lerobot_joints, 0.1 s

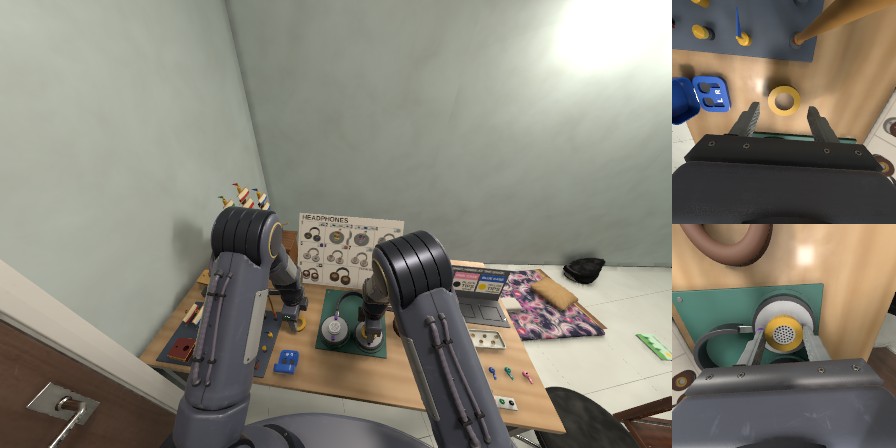R joints -42 62 -32 104 20 28 93, 432 -57 56, 0 0 -100, -100 -3 0, 54. L joints -20 53 -29 106 7 25 84, 447 197 52, 0 -1 -100, 100 -1 0, 69. Torso joints 583. Base. Camera 58 11 808, 77 9 -63, 12 -99 0
{"right_j1.pos": -42.1, "right_j2.pos": 61.5, "right_j3.pos": -32.3, "right_j4.pos": 104.2, "right_j5.pos": 20.5, "right_j6.pos": 28.5, "right_j7.pos": 92.9, "right_grip.pos": 49, "left_j1.pos": -19.6, "left_j2.pos": 52.5, "left_j3.pos": -29.1, "left_j4.pos": 106.4, "left_j5.pos": 7.0, "left_j6.pos": 25.4, "left_j7.pos": 84.0, "left_grip.pos": 63, "t1.pos": 582.9, "forward.pos": 0.0, "left.pos": 0.0, "turn_left.pos": 0.0}

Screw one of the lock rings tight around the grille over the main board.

{"right_j1.pos": -45.7, "right_j2.pos": 64.1, "right_j3.pos": -37.3, "right_j4.pos": 104.1, "right_j5.pos": 30.6, "right_j6.pos": 30.3, "right_j7.pos": 110.8, "right_grip.pos": 45, "left_j1.pos": -19.6, "left_j2.pos": 52.5, "left_j3.pos": -29.1, "left_j4.pos": 106.4, "left_j5.pos": 7.0, "left_j6.pos": 25.4, "left_j7.pos": 84.0, "left_grip.pos": 63, "t1.pos": 582.8, "forward.pos": -0.1, "left.pos": 0.0, "turn_left.pos": 0.0}
